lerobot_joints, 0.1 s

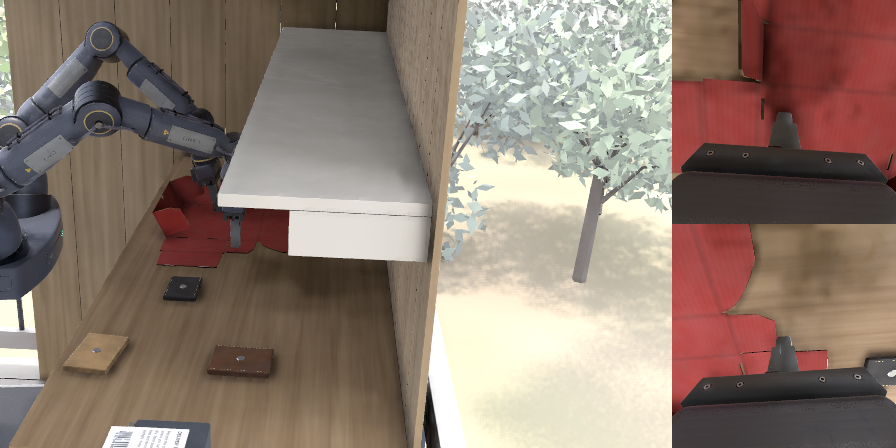R joints -6 53 1 61 -22 69 23, 610 -166 36, 0 0 -100, -13 -99 0, 0. L joints -10 44 2 88 -30 42 23, 567 114 17, 23 -7 -97, -13 -99 4, 0. Torso joints 465. Base. Camera 583 -1995 836, 13 92 -38, 99 -12 5
{"right_j1.pos": -6.1, "right_j2.pos": 53.1, "right_j3.pos": 1.2, "right_j4.pos": 61.4, "right_j5.pos": -22.2, "right_j6.pos": 69.5, "right_j7.pos": 22.8, "right_grip.pos": 0, "left_j1.pos": -9.8, "left_j2.pos": 43.6, "left_j3.pos": 2.1, "left_j4.pos": 88.2, "left_j5.pos": -30.1, "left_j6.pos": 41.9, "left_j7.pos": 22.9, "left_grip.pos": 0, "t1.pos": 465.4, "forward.pos": 0.0, "left.pos": 0.0, "turn_left.pos": 0.0}

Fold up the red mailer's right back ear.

{"right_j1.pos": -5.6, "right_j2.pos": 54.3, "right_j3.pos": 0.9, "right_j4.pos": 62.0, "right_j5.pos": -22.4, "right_j6.pos": 67.5, "right_j7.pos": 22.9, "right_grip.pos": 0, "left_j1.pos": -9.4, "left_j2.pos": 45.2, "left_j3.pos": 1.7, "left_j4.pos": 88.3, "left_j5.pos": -30.4, "left_j6.pos": 40.5, "left_j7.pos": 23.1, "left_grip.pos": 0, "t1.pos": 464.2, "forward.pos": 0.0, "left.pos": 0.0, "turn_left.pos": 0.0}
